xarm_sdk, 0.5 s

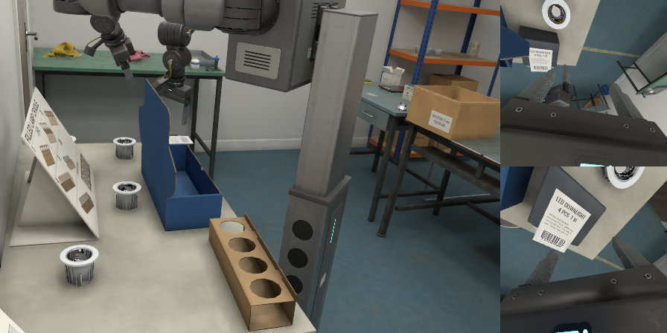R 468 -74 149, 15 -12 -98, 98 14 14, 96. L 579 20 290, 6 -53 -85, 78 -51 37, 96. Base. Camera -447 1210 633, 39 -84 -38, -88 -46 11
right.set_servo_cartesian([468.3, -73.8, 149.2, 172.0, 7.8, 96.8])
right.set_gripper_position(745)
left.set_servo_cartesian([578.8, 20.0, 289.8, 156.5, 22.4, 47.2])
left.set_gripper_position(741)
base.move(0.0, 0.0, 0.0)

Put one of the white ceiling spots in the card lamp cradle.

right.set_servo_cartesian([468.6, -74.5, 149.1, 172.0, 7.7, 96.8])
left.set_servo_cartesian([575.6, 34.1, 170.1, 175.8, 18.6, 47.2])
